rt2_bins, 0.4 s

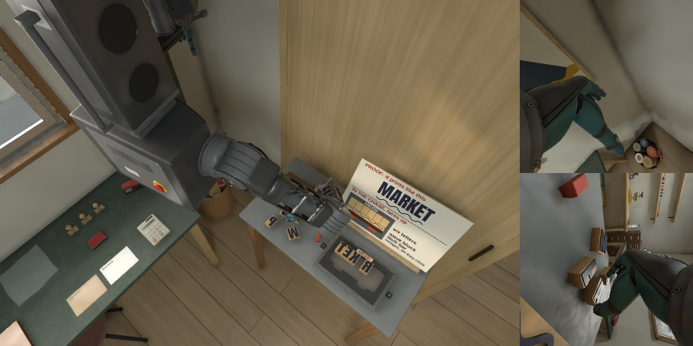R 240 -291 39, -2 75 -67, -100 -2 1, 42, tips 15 8 124, 15 86 125, 6 43 74, -10 40 66. L 496 301 526, 1 -1 -100, -49 -87 0, 96, tips 15 12 123, 21 -106 124, 4 -106 125, -13 -107 122. Base. Camera -300 -553 1300, 44 32 -84, 50 -86 -6

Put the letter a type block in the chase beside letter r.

0 127 137 116 128 128 128 215 128 134 128 129 122 128 128 128 128 128 128 128 128 128 128 128 128 128 0 128 128 128 128 128 128 128 128 128 128 128 128 128 128 128
